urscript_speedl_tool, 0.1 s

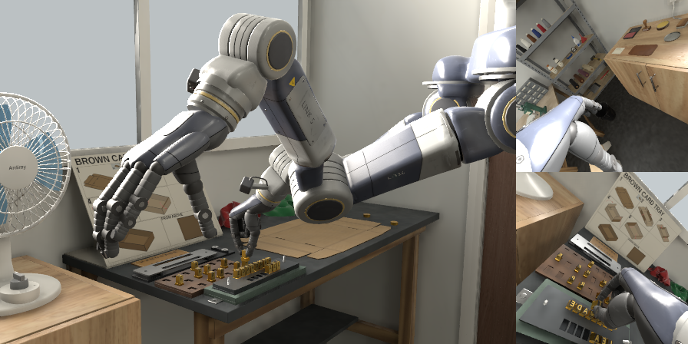R -27 331 1121, 0 100 0, -74 0 68, 0, tips 15 34 124, 16 55 125, 7 44 68, -10 40 60, -21 40 54. L -106 143 541, 0 100 0, 85 0 52, 96, tips 15 12 123, 21 -106 124, 4 -106 125, -13 -107 122, -28 -104 102. Base. Camera 406, 0 13 99, 100 -1 0

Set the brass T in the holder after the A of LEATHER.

speedl(in_tool([-0.035, -0.116, 0.007, 0.00, 0.02, 0.04]), a=5) # right
rq_move(255) # right
set_thumb([0.000, 0.000, 0.000]) # right
set_index([0.000, 0.000, 0.000]) # right
set_middle([0.000, 0.000, -0.010]) # right
set_ring([0.001, 0.010, -0.017]) # right
set_little([0.000, 0.000, 0.000]) # right
speedl(in_tool([0.000, 0.000, 0.000, 0.00, 0.00, 0.00]), a=5) # left
rq_move(0) # left
set_thumb([0.000, 0.000, 0.000]) # left
set_index([0.000, 0.000, 0.000]) # left
set_middle([0.000, 0.000, 0.000]) # left
set_ring([0.000, 0.000, 0.000]) # left
set_little([0.000, 0.000, 0.000]) # left
set_base([0.000, 0.000, 0.00])
